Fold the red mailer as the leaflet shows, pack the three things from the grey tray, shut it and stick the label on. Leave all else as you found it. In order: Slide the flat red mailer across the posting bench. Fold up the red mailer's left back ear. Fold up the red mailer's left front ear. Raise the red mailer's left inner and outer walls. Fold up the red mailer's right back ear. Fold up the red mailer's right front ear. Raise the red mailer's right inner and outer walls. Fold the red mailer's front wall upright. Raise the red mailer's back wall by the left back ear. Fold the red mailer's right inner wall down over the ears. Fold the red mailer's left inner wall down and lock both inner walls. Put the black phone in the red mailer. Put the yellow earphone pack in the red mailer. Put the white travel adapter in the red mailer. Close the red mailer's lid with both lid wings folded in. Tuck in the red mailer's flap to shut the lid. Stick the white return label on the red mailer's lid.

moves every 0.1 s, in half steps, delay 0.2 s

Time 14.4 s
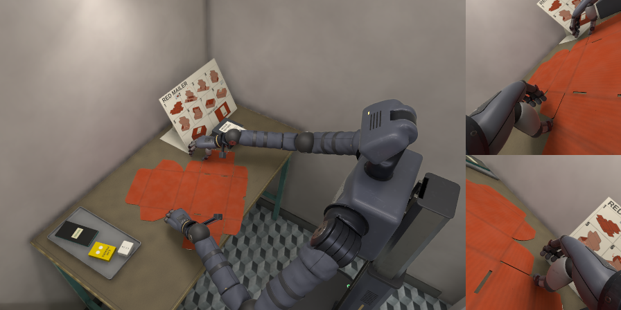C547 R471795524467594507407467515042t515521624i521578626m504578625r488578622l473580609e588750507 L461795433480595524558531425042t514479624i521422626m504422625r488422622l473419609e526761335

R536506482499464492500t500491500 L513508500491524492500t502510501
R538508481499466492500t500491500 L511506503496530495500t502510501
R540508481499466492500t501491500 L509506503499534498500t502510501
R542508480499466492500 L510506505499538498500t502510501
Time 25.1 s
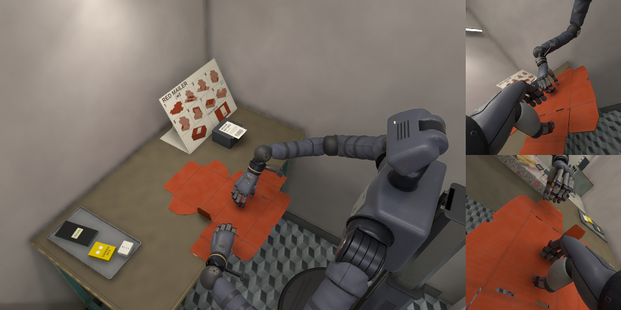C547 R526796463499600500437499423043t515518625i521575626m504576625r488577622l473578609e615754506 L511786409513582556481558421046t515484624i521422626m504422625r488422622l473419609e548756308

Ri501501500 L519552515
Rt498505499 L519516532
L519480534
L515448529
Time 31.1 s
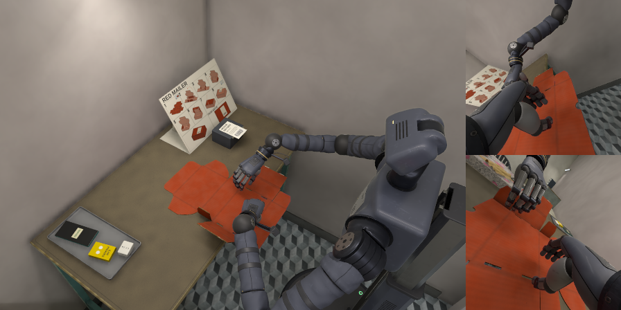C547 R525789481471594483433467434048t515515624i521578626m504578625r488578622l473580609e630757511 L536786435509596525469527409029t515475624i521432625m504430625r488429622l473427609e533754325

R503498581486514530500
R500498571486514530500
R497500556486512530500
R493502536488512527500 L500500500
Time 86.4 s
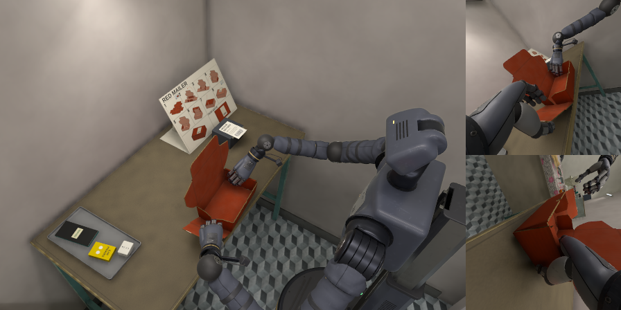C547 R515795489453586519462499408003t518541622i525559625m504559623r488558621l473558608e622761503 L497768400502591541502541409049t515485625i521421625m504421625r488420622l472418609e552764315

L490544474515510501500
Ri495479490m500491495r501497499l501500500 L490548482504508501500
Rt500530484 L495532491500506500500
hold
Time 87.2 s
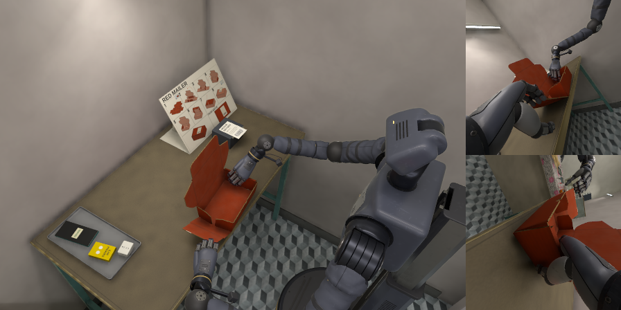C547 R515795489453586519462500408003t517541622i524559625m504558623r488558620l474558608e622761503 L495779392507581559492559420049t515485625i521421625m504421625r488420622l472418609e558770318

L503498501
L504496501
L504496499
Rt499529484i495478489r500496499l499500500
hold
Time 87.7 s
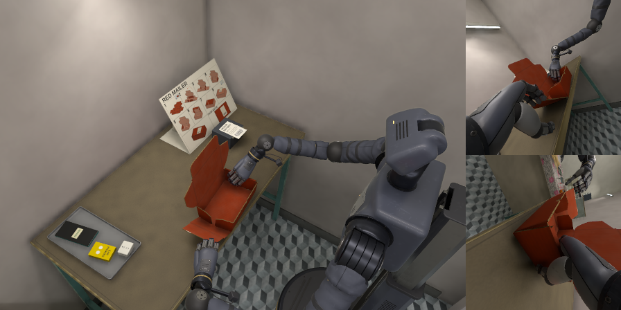C547 R515795489453586519462500408003t517541622i524559625m504558623r488558620l474558608e622761503 L495779392506581558492559420049t515485625i521421625m504421625r488420622l472418609e558769317

hold
L460524519500508500500
L424548539500516500500
Ri494478489r501495498 L423544548500518500500
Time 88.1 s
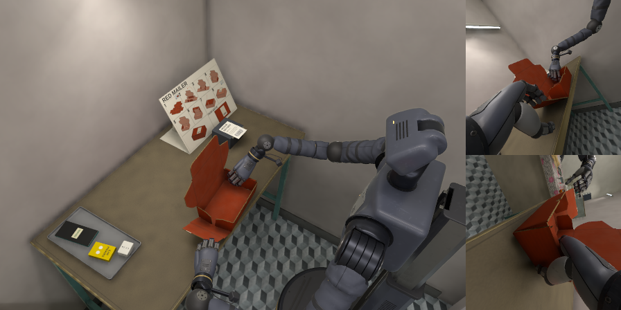C547 R515795489453586519462500408003t518540622i526558625m504558623r488558621l473558608e622761503 L495778392506581559492559420049t515485625i521421625m504421625r488420622l472418609e558769317

L441530546498518501500
L469510539496516501500
L493492538494514502500
L511468547493510504500
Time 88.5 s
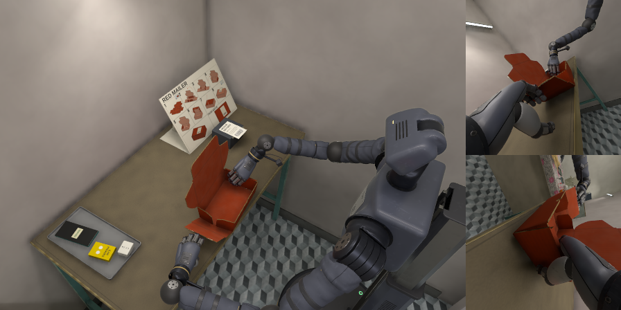C547 R515795489453586519462500408003t517541622i523559625m503558623r488558621l473558609e622761503 L481787401514581557481559422049t515485625i521421625m504421625r488420622l472418609e540765333

L518448557492508502500
L523440564492508502500
L526444569490508503500
L528464573490508503500
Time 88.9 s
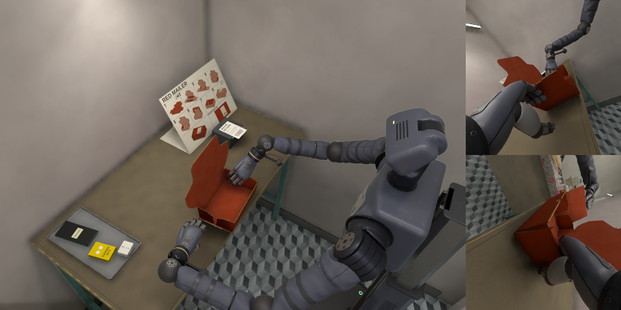C547 R515795489453586519462500407003t516541622i522559625m503558623r488558621l473558609e622761503 L482779413518584551472554421049t515485625i521421625m504421625r488420622l472418609e535762339

Rt500529485i498478490m501490495 L526484574490508503500
L528494573491506505500
L527502571491506505500
Ri500479490 L526524563489504504500
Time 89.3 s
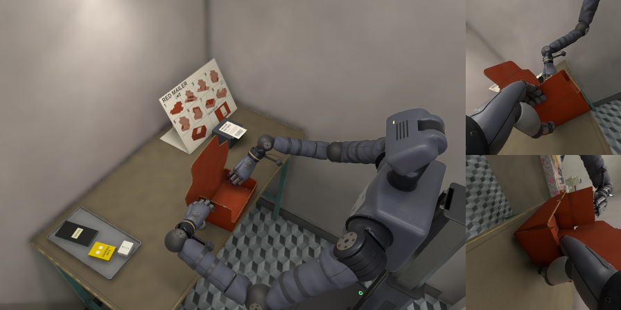C547 R515795489453586519462500407003t516541622i520559625m503558623r488558621l473558609e622761503 L489772428518588543466547419049t515485625i521421625m504421625r488420622l472418609e531760347

L523544553487502506500
L516550537478500511500i500496501m499498500
Rt499531484i493478489m501492496 L509544522469500514500i500496501
L506534513465500515500i500499500
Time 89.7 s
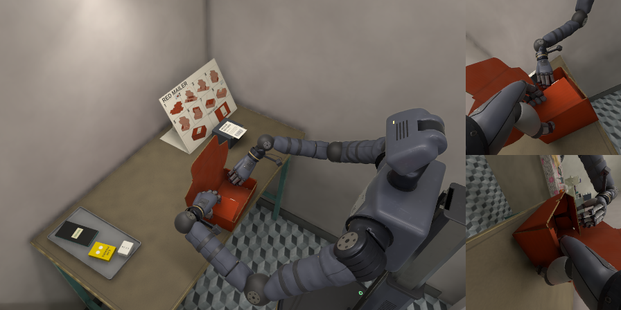C547 R515795489453586519462500408003t517539623i528557624m504557622r488556620l473558609e622761503 L494778441515593534461537416048t515485625i521422625m504422625r488420622l472418609e531761355

L504528507467500515500
Rt502531484i498480491 L501520504480500509500
L498510501
Lm501500501
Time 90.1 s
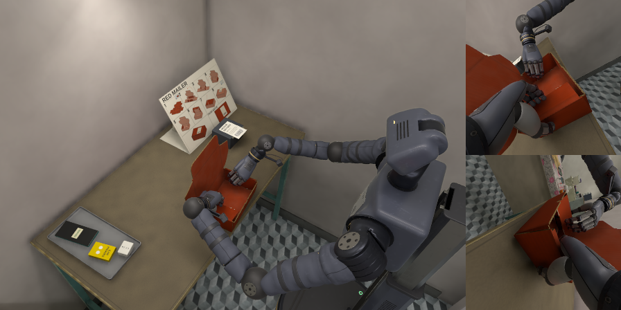C547 R515795489453586519462500408003t514540623i520558624m504558623r488557620l473558609e622761503 L495784442505599513459514410051t515486625i521420626m503420625r488420622l472418609e529758359

Ri497479490
L498502501501500502500t500495500i500504500m501500500r500504500l500505500
L497512499499498509500i500505500r500505500l500506500
Rt504530484i501481491r500495498 L497524499499498515500t500499500i500501500r500505500
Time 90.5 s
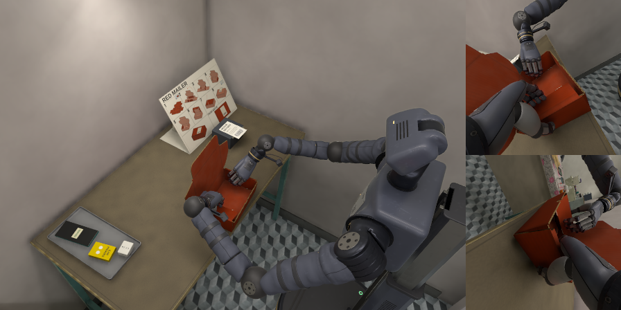C547 R515795489453586519462500408003t514540623i520558624m504558623r488557620l473558609e622761503 L495785442504599510459511410051t515486625i521420625m504419626r488420622l472418609e529758359

L496528499500500519500t500493499i500503500m500502500
L494526500498500521500
Rt503531484i495478489m500492496 L495522497500498521500t500493499i500504500m500503500r500502500l500501500
L494520496502498520500i500505499m500503499r500503500l500502500
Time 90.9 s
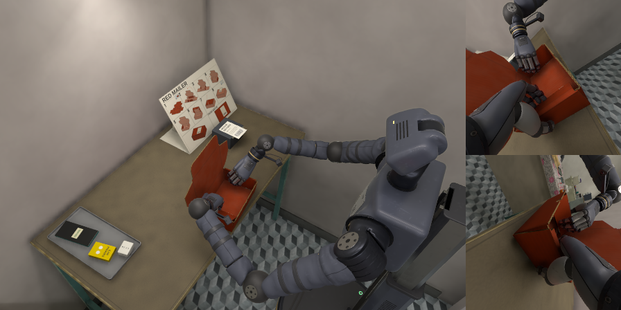C547 R515795489453586519462500408003t516539623i525557624m504557623r488557620l473558609e622761503 L493790442492599509458505409045t515482624i521422626m504420625r488425622l472424609e530760357

L494518496504500520500t500495499i500506499m500504499l500503500
Ri498479490r501495497 L494514496504500520500t500495499i500506499r500502500l500503500
L494510494505500517500t500494499i500505499m500503500r500502500
Ri500481491 L492506496504500511500t500494499i500506499m500503500r500502500l500502500
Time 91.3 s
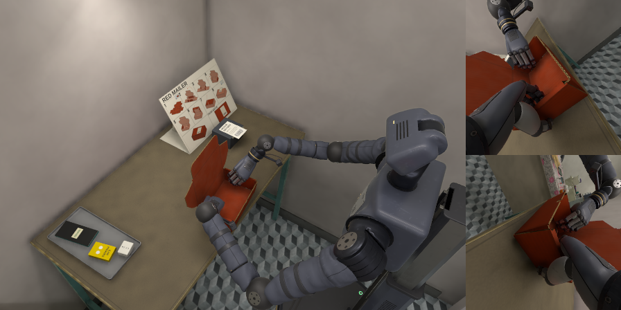C547 R515795489453586519462500408003t515539623i522558624m504557623r488557620l473558609e622761503 L492793441479597511459501409038t515477624i521426625m505424624r488428622l472426609e533763353

Rt505531484i503483493r500496498 L492506496503500510500t500493499m500503500r500502500
L495504497503500510500t501493499i499506500m500503500r500502500l500502500
Rt505530484i501481491 L497504497505500509500t501492499i499506500m500503500r500502500l500502500
L495504497505500509500t501492498i499507499m500503500r500502500l500503500
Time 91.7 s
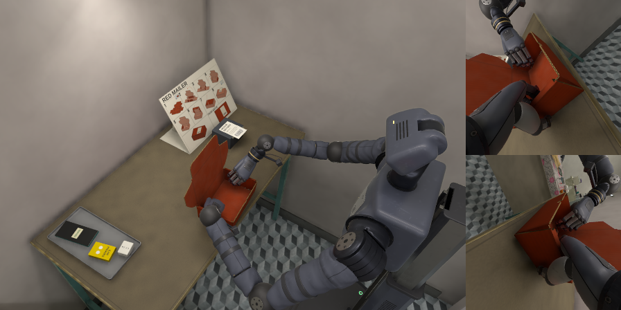C547 R515795489453586519462500408003t514540623i519558624m504558623r488557620l473558609e622761503 L490794440468594514459500409027t515471623i521430624m505428624r488431622l472428609e535764349

L495504497503500510500t501491498i500508499m500504500r500503500l500503500
Ri504482492 L495504497502500508500t501490497i500509498m500504499r500503500l500503500
L497504499505500509500t501490497i500509498m500504499r500503500l500503500
L497504499505500509500t501489497i500510498m500504500r500503500l500503500
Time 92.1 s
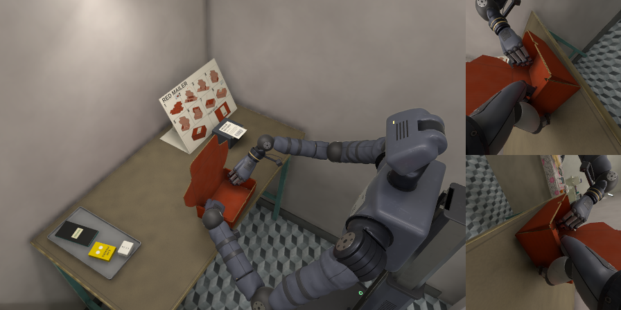C547 R515795489454587519462500407003t513540622i516558624m504558623r488557620l473558609e622761503 L489795440462591517459500409018t515466622i521434625m505432624r488434622l472432609e536765347

Ri499480490 L497502499503500510500t501488497i499511498m500504500r500504499
L497504499502500508500t502487496i499512497m500504499
L497504499t502485495i499513496m500506498r500504498l501502500
Ri504482492 L497504499501498502500t502483494i500513496l501503500
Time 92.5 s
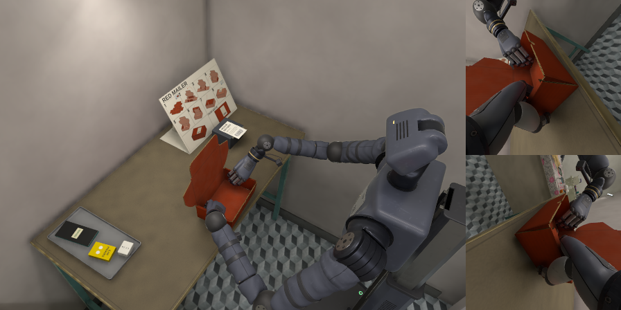C547 R515795489453586519462500408003t515540622i519558624m504558623r488557620l473558608e622761503 L489795440456588520458500409015t515465622i521434625m505434625r488435622l472435609e538766344

Lt502483494l500502500
Lt503483494i500511497m500504499
Ri499479491 Lt503482493i499512496m500505499l500501500
Lt503482492i499512496m500505499l500502500
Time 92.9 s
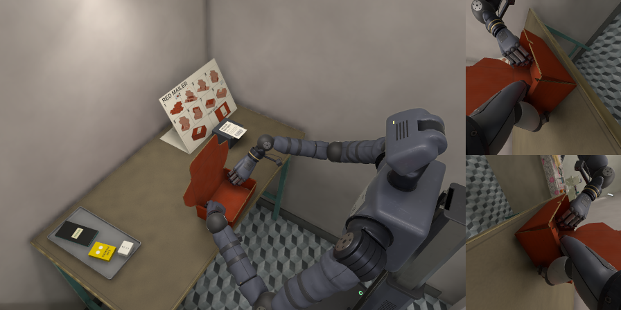C547 R515795489453586519462500408003t515540622i522558624m504558623r488557620l473558609e622761503 L489795439454587520459500409008t515461622i521439624m505438624r487437621l472438609e539767343

Lt503480492i499513496m500505499r500502500
R498504501501502502500t505526487i504484493m501493496 L501502504503502501500t503479491i499513496m500505498
R496506501506506511500t504519492i504487495m501495498r501497499 L501504504506502511500i499513495m500506498
R494510500509512520500t503514495i503490496m501496498r501498499 L499506504509500520500t503483493i499511496m500505498
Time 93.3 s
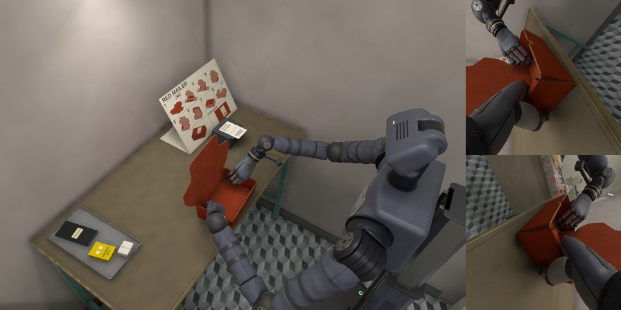C547 R515795489453586519462500408003t514540622i516558624m504558623r488557619l473558609e622761503 L489795439454586520459500409005t515460622i521441624m504440624r487438621l472439609e539767343

R494512500510516524500t502511496i501491497m500498499r500499499l500501500 L501508504512500524500t503487495i500509497m500503499
R494514500511514522500t501510497i500493498m500498500 L501510504511502522500t502489497i500507498
R494516502509508516500t500509497i499495498m500499500r500499500 L499510503507502517500t502491497i500506498m500502499
R497516503506502513500t499508497i499496499r501500500 L499514503504502511500t501492498i500505499m500501500
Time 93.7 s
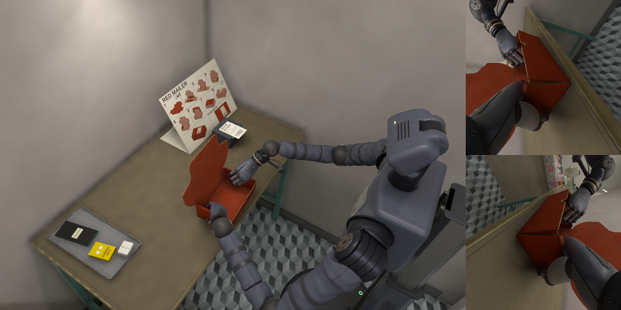C547 R514795489445579528455500411005t516538623i521557624m505558623r488558620l473558608e627765502 L489795439444579526458500409005t515460622i521442624m504440624r487439621l472439609e542769340

R497518503506500511500i500497499l500501501 L499516503502502508500i500504499
R497522503i500498499m500500499 L499518503504502507500i500503499m499500500
R499522503506498511500t498508498m500501500r499500500 L500520500505502509500i499505499m500502500
Rt499509497m500501501r499503501l500499500 L500520500505502509500t499491497
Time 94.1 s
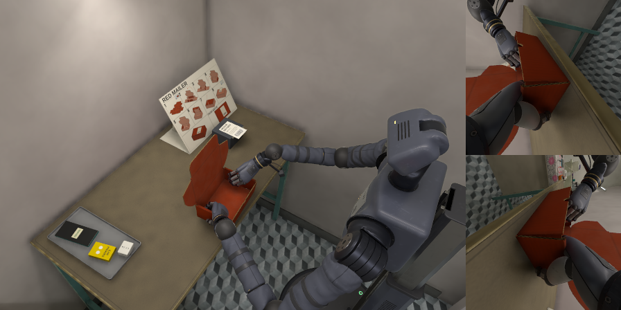C547 R514795489441574534450500413006t517537624i521557624m504558623r489558620l473560609e629767500 L488795440438573528458500409006t516462623i521442625m504440624r487439621l472439609e544770338

R497520503504500505500i500497499 L493518504501504504500t500491497
R494516506500504500500 L483514512499508498500
R488512510497510499500l500499500 L465508522499514498500
R481508514497514499500 L451504530499518496500i500504498
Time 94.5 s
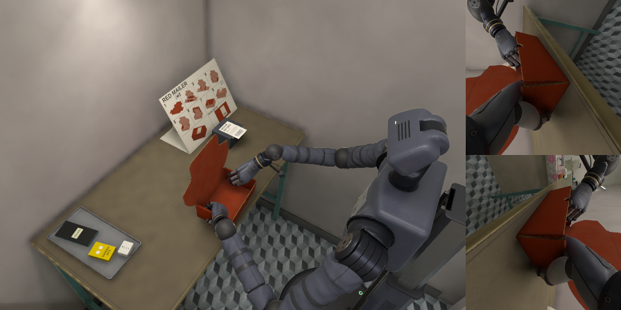C547 R514795490442574535449500414006t517537623i520558624m504559624r488561621l473559609e630767500 L488795440439574529457500410006t517463624i521443625m504441625r487439621l472439609e544770338

R480506515499516498500 L446504536499522496500t500491497
R480506515500518500500t501508498l500499500 L445504537500522500500
R481506512501520502500 L448504535503520501500
R482504510501518504500 L456504533502518499500
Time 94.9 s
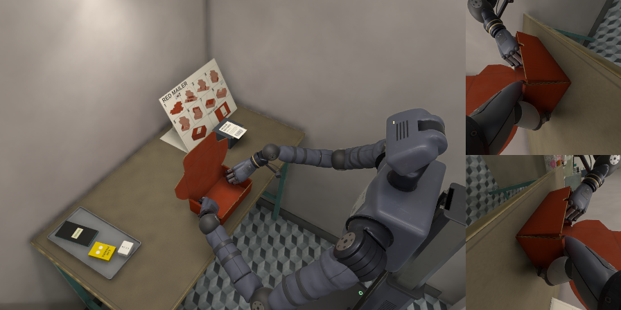C547 R511795492449576540439501421006t515537623i520558624m504559624r488561621l472559609e626768498 L479795447445576535446499416006t516462623i521442625m504441625r487439621l472439609e536765346

R485506507499512503500i500496499m500499500l500498499 L466504526500516500500
R491506505498508501500 L478504516500510500500
Rt502509497l500499500 L488504510502506499500
Ri500495499m500499500
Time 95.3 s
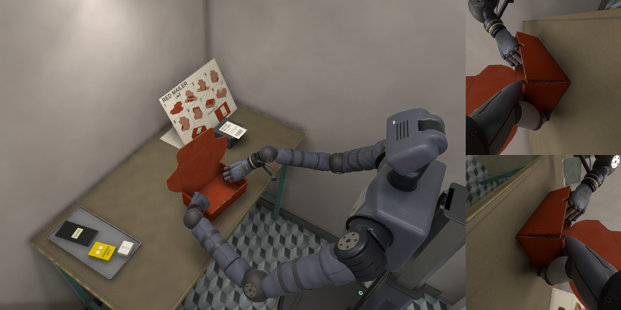C547 R508795494453576545430500428006t516537624i521557624m504559624r488561621l472558609e623769494 L470795453450576541436499423006t516462623i521442625m504441625r487439621l472439609e530759357

R498506501501500502500
hold
Rl500498500
hold
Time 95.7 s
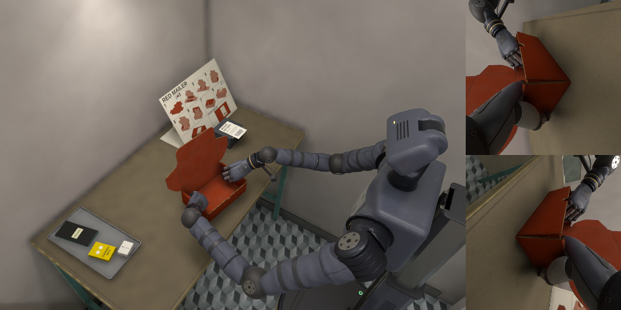C547 R508795495454576546429500429006t516537624i521557625m504559624r488561621l472558610e623769494 L470795453450576542435500424006t516462623i521442625m504441625r487439621l472439609e529758359

R497512503503498503500t502510497 L496510501504500505500
R495518504506498506500 L496516501507500508500
R497524503509498508500l500499499 L496522501507500508500
R497530503509498508500 L496528501509500508500
R497536503508498506500t499510497i500497499 L496532501
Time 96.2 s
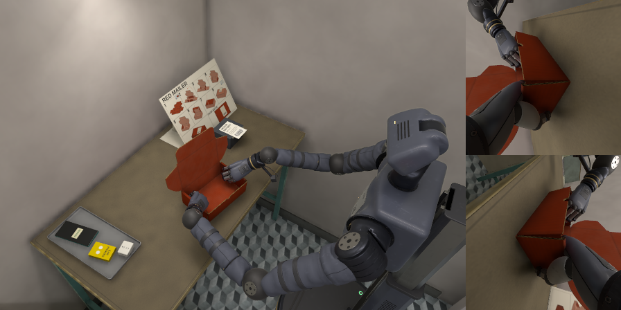C547 R507795495452574548429500429006t517537624i521557625m504559624r488561621l472557610e623769493 L470795453448573544435500424006t517462623i521442625m504441625r487439621l472439609e530759359

R497542503 L496538501
R497546505506498504500 L496542501504504507500
R497548505 L496546501
R497548505
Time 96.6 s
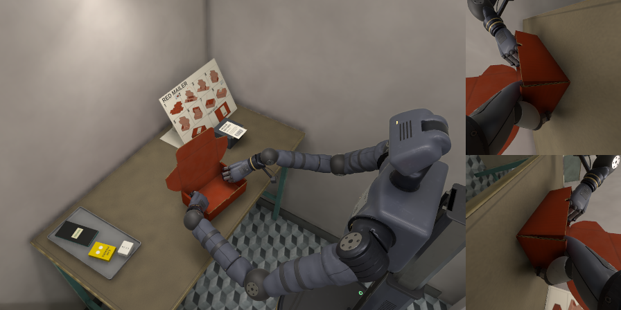C547 R507795495451572549429500429007t518536624i521556625m504558624r488561621l472557609e623770493 L470795454446572544437500423006t517462623i521442625m504441625r487439621l472439609e530760359

hold
hold
R496534508502496499500t500505499i500499500 L494530502502504499500t500496499i500502500
R496520508496496495500t501500500i500499500 L494518502496504493500t501500500i500501500m500501500
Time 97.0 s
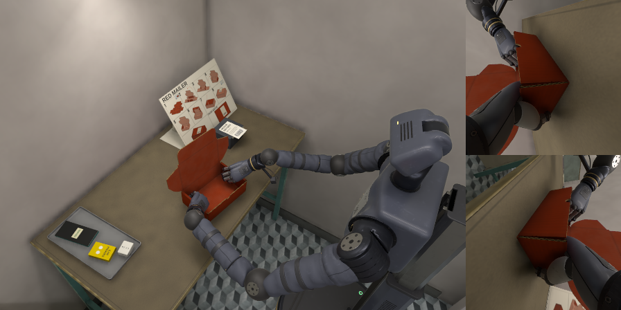C547 R507795494451572549429499430007t516536624i521556625m504558624r488561621l472557609e623770492 L470795454446572544437499423006t516463623i521442624m504441625r487439621l472439609e530760359

R494506508494498494500t501498500i500501500m500502500r500502500l500502500 L493504504495504491500t501502500i500499500m500498500r500498500l500498500
R494490508491498492500t501497500i500503500m500503500r500503500l500503500 L492486502494502489500t501503500i500497500m500497500r500497500l500497500
R499460504486502490500t500497500i500505500m500505500r500505500l500505500 L497458499491498486500t500504500i500496500m500495500r500495500l500495500
R505432496483508487500t500492500i500509500m500508500r500508500l500509500 L505430496488492481500t500509500i500492500m500492500r500492500l500491500
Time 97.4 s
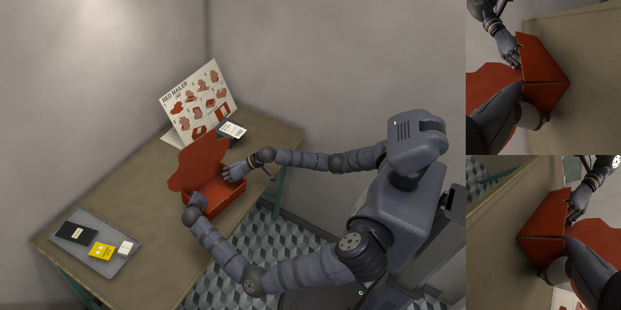C547 R507795495455577545429500429008t516534624i521556625m504559624r488562621l472557609e622769494 L470795453451577540436499423008t516464624i521442625m504440625r487439621l472439609e528758360

R516424491482512483500t500485500i500517500m500516501r500513501l500518500 L510424486485488480500t500517501i500483500m500485500r500484501l499484500
R522428491480514483500t500478500i500523500m500518501r500519501l498522501 L510430480485486480500t499523500i500478500m500480500r500479501l498479500
R531436492481516485500m500516501l500516501 L511438469485484480500t499518500m500484500r500486500l500484500
R540440494483518487500i500509500l502508500 L511444461488480481500r500493500
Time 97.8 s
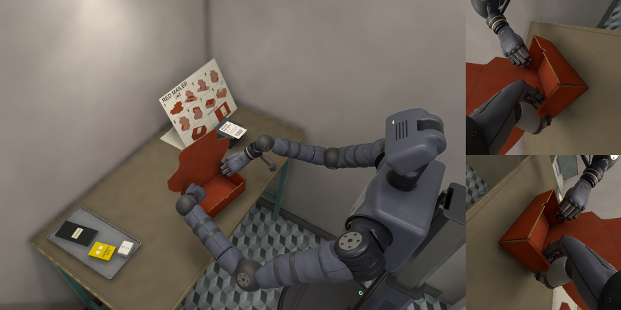C547 R509784494467587537426500433028t516526624i521568625m504569625r488571621l472569609e616763497 L470783452460587530440500420028t516474624i521431625m504430625r487429621l472428609e523751362

R544442507485518492500t499496500m500505500l502504499 L504462459492474488500i500497500
R544444526485518499500 L494482462496468493500
R544442540484518503500i500501500 L490494461498466494500
R546438544483520505500l500501500 L486496463499466496500
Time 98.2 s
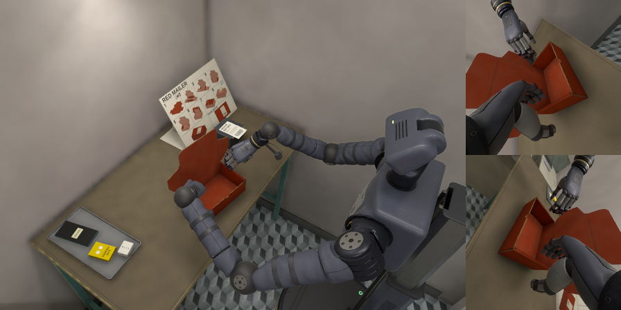C547 R517770493479594528418498443061t515509625i521585625m504585626r488586622l473586610e616760500 L472772443468593516453500412061t515491624i521415625m504415625r487414622l472412609e521747357

R548436546483522507500 L485498459499466496500
R548436546485520507500 L485496454499468496500
R548434545486520509500 L485496452501468496500
R548434544487520511500 L482496451501466496500
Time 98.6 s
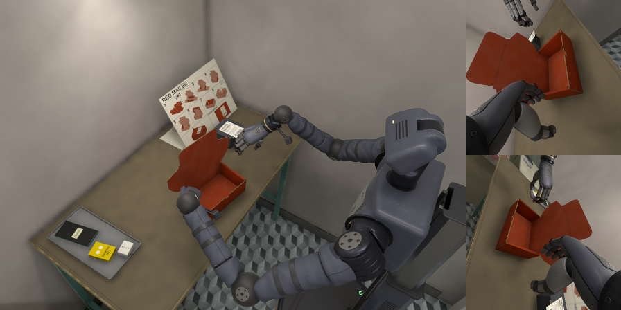C547 R528756503478596520410488458063t515508625i521586625m504586625r488586622l473588609e622759506 L469771434469595507478500402062t515492624i521414625m504415625r487414622l472412609e522748349

R544440538487518512500 L482498449498466494500
R538448532491516511500 L480498445498466494500
R523468518496508506500 L479498440501466496500
R506490506498502501500 L475498435501466496500
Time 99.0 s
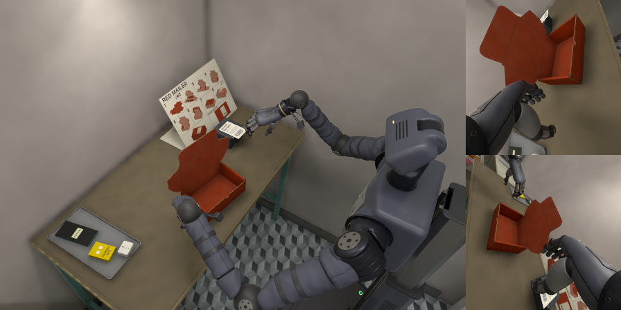C547 R538742512473595513406477473063t515508625i521586625m504586625r488586622l473588609e628757510 L466770423472596499504500400062t515492624i521414625m504415625r487414622l472412609e523748341

R498500501 L471500428501468496500
L469500424501468496500
L469498422503466495500
L468498420503466497500
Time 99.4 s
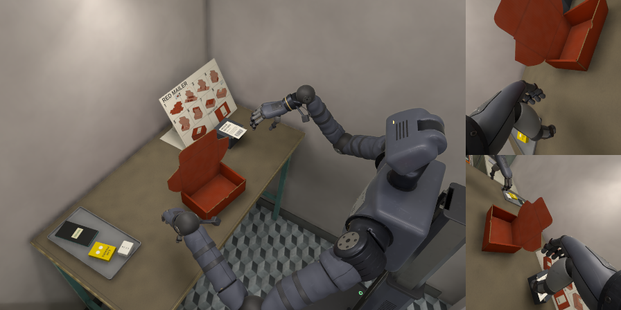C547 R541738514471595512406474477063t515508625i521586625m504586625r488586622l473588609e629756511 L460769408476597493529500404062t515492624i521414625m504415625r487414622l472412609e525748332

L470498419501466497500
L473500423501466496500
L477500428503466495500
L480500431503468497500
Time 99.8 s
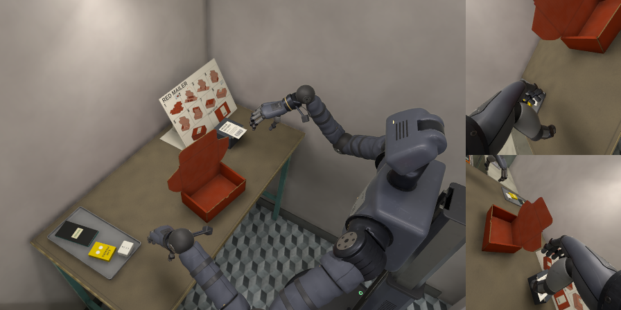C547 R541738514471595512406474477063t515508625i521586625m504586625r488586622l473588609e629756511 L454769390482598489553501415062t515492624i521414625m504415625r487414622l472412609e528746323

L484500436502468499500
L490498442501466497500
L496498447503466497500
L498500446504466499500
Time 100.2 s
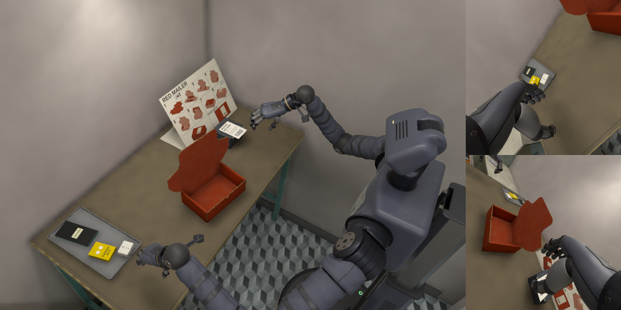C547 R541738514471595512406474477063t515508625i521586625m504586625r488586622l473588609e629756511 L449769375487598488573501432062t515492624i521414625m504415625r487414622l472412609e531744316

L498500448502466499500
L501498449501466497500
L505498450504466499500
L508500453504468499500
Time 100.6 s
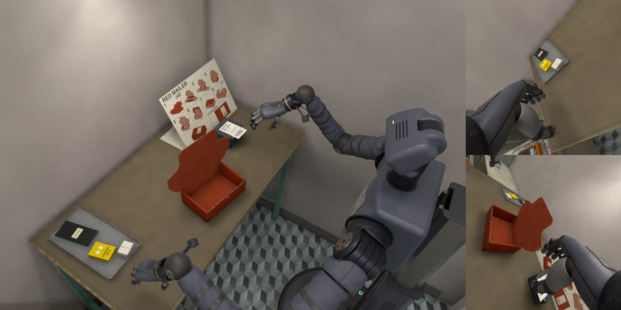C547 R541738514471595512406474477063t515508625i521586625m504586625r488586622l473588609e629756511 L448769363492599487589501453062t515492624i521414625m504415625r487414622l472412609e534743310

L511500455502468499500
L510500459502468499500
L507500477502480499500
L502500493
